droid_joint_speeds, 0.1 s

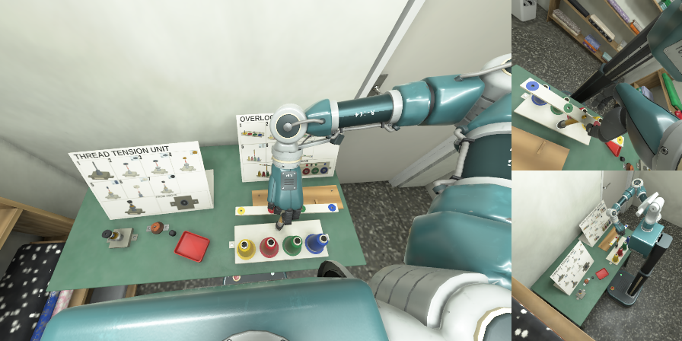R joints 97 46 -111 128 -59 80 76, 274 -103 292, 2 2 -100, -100 5 -2, 36, tips 15 21 124, 24 72 126, 7 72 125, -10 41 66, -21 39 59. Torso joints 834. Base. Head -5 60. Camera 119 -10 758, 50 -4 -87, -9 -100 0

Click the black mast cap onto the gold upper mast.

[-0.04, -0.60, 0.18, -0.22, 0.20, -0.44, 0.65, 0.64, 0.000, 0.000, 0.000, 0.000, 0.000, 0.000, 0.000, 0.000, 0.000, 0.000, 0.000, 0.000, 0.000, 0.000, 0.000, 0.001, 0.000, 0.000, 0.00, 0.00, 0.00]
